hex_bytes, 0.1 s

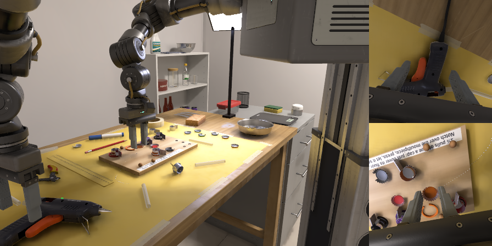R -147 302 812, 0 100 0, -66 0 -75, 31. L -310 292 437, 0 100 0, -90 0 44, 75. Base. Camera 357, 0 28 96, 100 0 0

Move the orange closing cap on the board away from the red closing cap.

80280485E800800800BD7800800800800800800511800800800
